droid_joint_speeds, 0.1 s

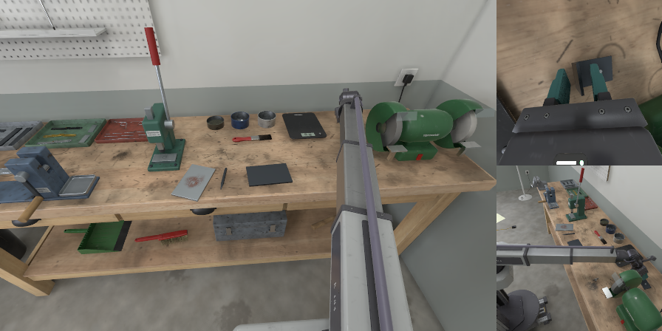R joints 20 226 226 -12 -56 -16, 937 -354 36, 46 -35 -82, -10 -93 34, 34. Torso joints 565. Base. Camera 38 165 602, 73 -4 -68, -6 -100 0

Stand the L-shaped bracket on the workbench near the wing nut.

[0.00, 0.000, 0.000, 0.00, 0.00, 0.00, 0.98, 0.000, 0.000, 0.000, 0.00]
